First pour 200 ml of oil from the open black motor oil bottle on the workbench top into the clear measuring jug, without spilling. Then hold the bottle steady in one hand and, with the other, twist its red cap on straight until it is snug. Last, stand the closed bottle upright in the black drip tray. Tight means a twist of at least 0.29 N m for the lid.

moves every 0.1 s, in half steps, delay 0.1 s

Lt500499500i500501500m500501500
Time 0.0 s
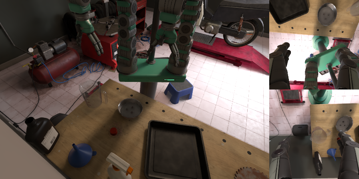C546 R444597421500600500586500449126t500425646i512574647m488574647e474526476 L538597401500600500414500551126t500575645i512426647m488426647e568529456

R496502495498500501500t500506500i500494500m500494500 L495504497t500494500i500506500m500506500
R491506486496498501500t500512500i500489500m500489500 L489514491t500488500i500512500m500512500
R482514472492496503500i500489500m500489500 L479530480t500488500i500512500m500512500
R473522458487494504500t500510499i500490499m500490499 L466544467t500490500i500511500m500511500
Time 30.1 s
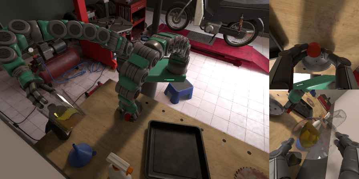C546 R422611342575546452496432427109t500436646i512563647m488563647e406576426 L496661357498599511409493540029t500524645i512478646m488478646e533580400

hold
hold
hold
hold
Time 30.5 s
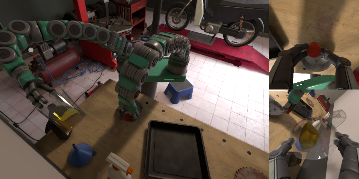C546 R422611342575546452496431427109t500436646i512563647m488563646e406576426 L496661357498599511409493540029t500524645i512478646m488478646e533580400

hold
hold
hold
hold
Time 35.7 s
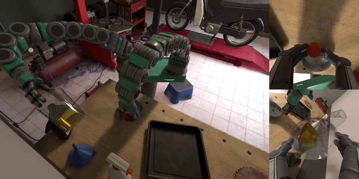C546 R421611342577541451493430429109t500436646i512563647m488563646e405578427 L496661357498599511409493540029t500524645i512478646m488478646e533580400

hold
hold
R501498502499500496500
R501498502498500494500
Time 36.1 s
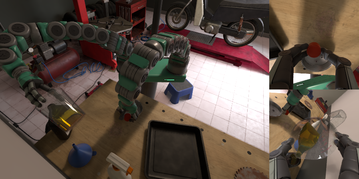C546 R421610343577541451492430430109t500436646i512563647m488563646e404578427 L496661357498599511409493540029t500524645i512478646m488478646e533580400

R500498500496500495500
hold
R498498501
hold
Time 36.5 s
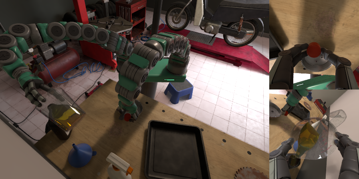C546 R421610342578539450491429430109t500436646i512563647m488563646e404579427 L496661357498599511409493540029t500524645i512478646m488478646e533580400

hold
hold
R500498500
hold
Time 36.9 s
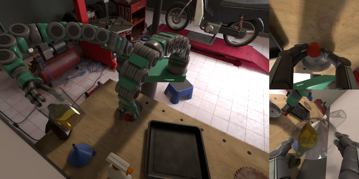C546 R421610343578539450491429430109t500436646i512563647m488563646e404579427 L496661357498599511409493540029t500524645i512478646m488478646e533580400

hold
hold
hold
hold
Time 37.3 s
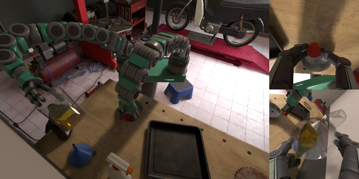C546 R421610342578539450491429430109t500436646i512563647m488563646e404579427 L496661357498599511409493540029t500524645i512478646m488478646e533580400

hold
hold
hold
hold
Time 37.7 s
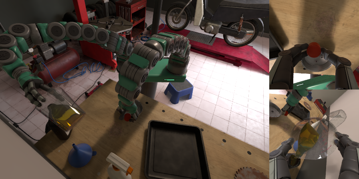C546 R421610342578539450491429430109t500436646i512563647m488563646e404579427 L496661357498599511409493540029t500524645i512478646m488478646e533580400

hold
hold
hold
hold
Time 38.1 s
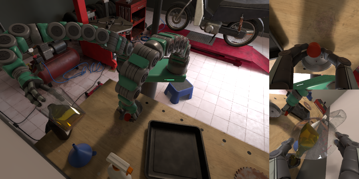C546 R421610342578539450491429430109t500436646i512563647m488563646e404579427 L496661357498599511409493540029t500524645i512478646m488478646e533580400

hold
hold
hold
hold
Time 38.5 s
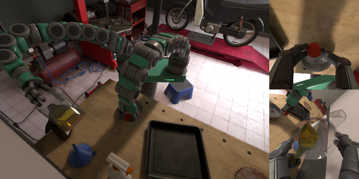C546 R421610342578539450491429430109t500436646i512563647m488563646e404579427 L496661357498599511409493540029t500524645i512478646m488478646e533580400

hold
hold
hold
Rt500537501i500473501m500470502
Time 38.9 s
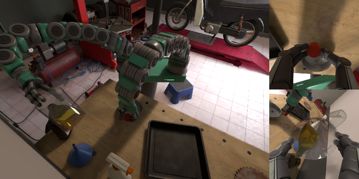C546 R421610342578539450491429430109t500436646i512563647m488563646e404579427 L496661357498599511409493540029t500524645i512478646m488478646e533580400

hold
hold
hold
hold
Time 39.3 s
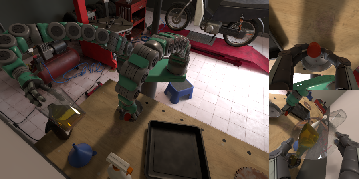C546 R421610342578539450491429430109t500436646i512563647m488563647e404579427 L496661357498599511409493540029t500524645i512478646m488478646e533580400

hold
hold
hold
hold
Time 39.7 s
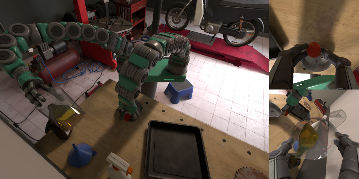C546 R421610342578539450491429430109t500436646i512563647m488563647e404579427 L496661357498599511409493540029t500524645i512478646m488478646e533580400

hold
hold
hold
hold
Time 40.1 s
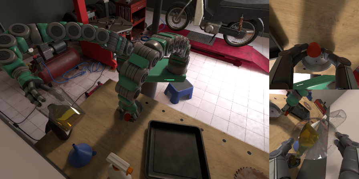C546 R421610342578539450491429430109t500436646i512563647m488563647e404579427 L496661357498599511409493540029t500524645i512478646m488478646e533580400

hold
hold
hold
hold
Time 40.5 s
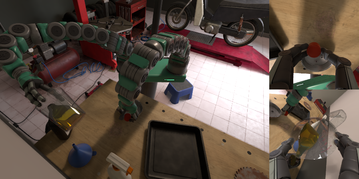C546 R421610342578539450491429430109t500436646i512563647m488563647e404579427 L496661357498599511409493540029t500524645i512478646m488478646e533580400

hold
hold
R502500499500500500500
R504500499503500503500
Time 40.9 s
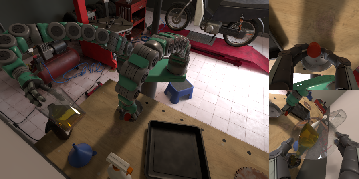C546 R421610342577539450491429430109t500436646i512563647m488563647e404579427 L496661357498599511409493540029t500524645i512478646m488478646e533580400

R505502496505500509500
R507502496509500514500
R507500496509500516500
R507500496509500514500
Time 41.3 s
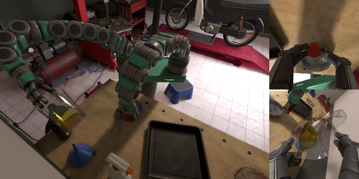C546 R422611342573549453498433426109t500436646i512563647m488563647e408574425 L496661357498599511409493540029t500524645i512478646m488478646e533580400

R512498492509500516500
R518494490510500518500
R526490489511500522500
R534492493515500525500
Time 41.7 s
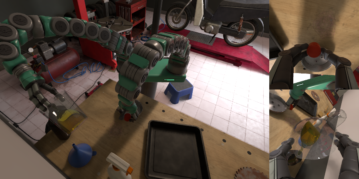C546 R426611340565563458507440421109t500436646i512563647m488563647e414568422 L496661357498599511409493540029t500524645i512478646m488478646e533580400

R534504514516498528500
R532518540515496531500
R528528565515494531500
R524532578515492531500
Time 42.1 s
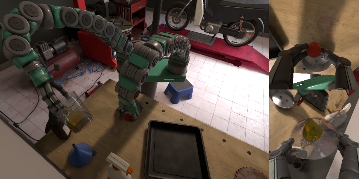C546 R432614345552578466520450415109t500436646i512563647m488563647e424559422 L496661357498599511409493540029t500524645i512478646m488478646e533580400

R520540586515492531500
R522542585515490531500
R522538585515490531500
R521538584515492531500
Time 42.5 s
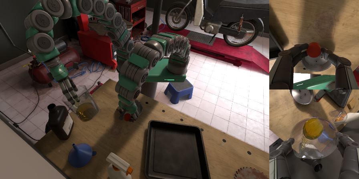C546 R437624366532592479536468413109t500436646i512563647m488563647e444546434 L496661357498599511409493540029t500524645i512478646m488478646e533580400

R522540585515492531500
R519540584515492531500e599484526
R515542584514492529500e594492524
R508540582513492527500
